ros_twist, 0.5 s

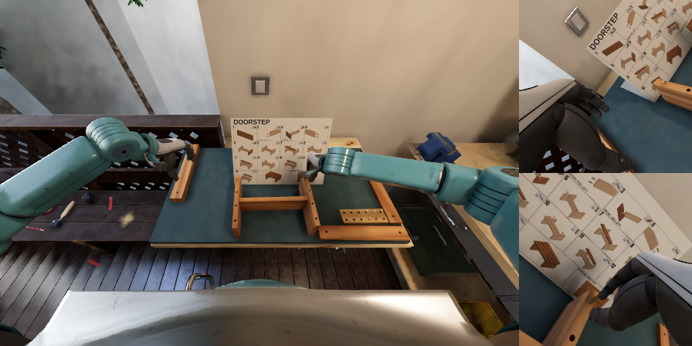R 503 -195 174, 1 0 -100, 100 1 1, 7, tips 15 31 125, 15 63 126, 6 43 74. L 458 245 277, 0 0 -100, -95 32 0, 72, tips 15 -3 124, 21 -90 126, 4 -90 125. Base. Head 0 52. Camera 93 0 704, 62 0 -78, 0 -100 0

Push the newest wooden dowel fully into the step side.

right_twist: {linear: {x: -0.004, y: 0.000, z: -0.046}, angular: {x: 0.00, y: 0.00, z: 0.00}}
right_gripper: {position: 0.006}
right_thumb: {thumb_x: 0.000, thumb_y: 0.000, thumb_z: 0.000}
right_index: {index_x: 0.000, index_y: -0.002, index_z: 0.000}
right_middle: {middle_x: 0.000, middle_y: 0.000, middle_z: 0.000}
left_twist: {linear: {x: 0.000, y: 0.000, z: 0.000}, angular: {x: 0.00, y: 0.00, z: 0.00}}
left_gripper: {position: 0.072}
left_thumb: {thumb_x: 0.000, thumb_y: 0.000, thumb_z: 0.000}
left_index: {index_x: 0.000, index_y: 0.000, index_z: 0.000}
left_middle: {middle_x: 0.000, middle_y: 0.000, middle_z: 0.000}
cmd_vel: {linear: {x: 0.000, y: 0.000}, angular: {z: 0.000}}
head: {pan: 0.00, tilt: 0.00}
